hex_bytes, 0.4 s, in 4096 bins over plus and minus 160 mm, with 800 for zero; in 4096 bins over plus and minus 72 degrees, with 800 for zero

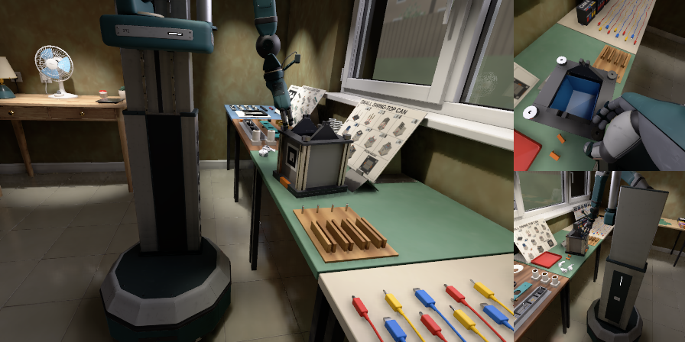R 111 163 936, 25 77 59, 12 58 -81, 35, tips 15 23 124, 24 73 125, 6 72 125. Base. Camera 1095, 2 36 93, 100 -5 0

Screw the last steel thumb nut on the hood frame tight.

7DB8078117885D2389A528008008008037F28027FC7D77FB800800800
